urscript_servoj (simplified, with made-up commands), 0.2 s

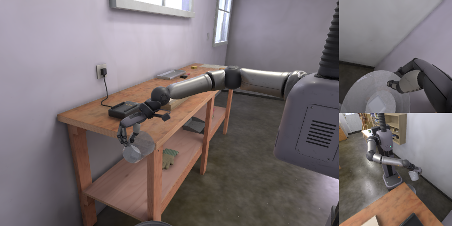R joints 89 19 79 78 -82 -30 -1, 560 137 947, 2 24 -97, 53 82 21, 0, tips 12 33 104, 16 43 105, 3 44 104, -11 40 102. Torso joints 791. Camera 82 586 1327, 52 -76 -38, -82 -57 3
servoj([1.5477, 0.3275, 1.3851, 1.3627, -1.4296, -0.5169, -0.0130])
rq_move(255)
set_thumb([0.012, 0.033, 0.104])
set_index([0.016, 0.043, 0.105])
set_middle([0.003, 0.044, 0.104])
set_ring([-0.011, 0.040, 0.102])
set_torso([0.791])

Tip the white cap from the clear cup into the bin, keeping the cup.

servoj([1.4740, 0.3218, 1.3390, 1.4074, -1.5322, -0.3534, -0.1513])
set_thumb([0.014, 0.046, 0.099])
set_index([0.017, 0.034, 0.102])
set_middle([0.003, 0.042, 0.103])
set_ring([-0.011, 0.039, 0.102])
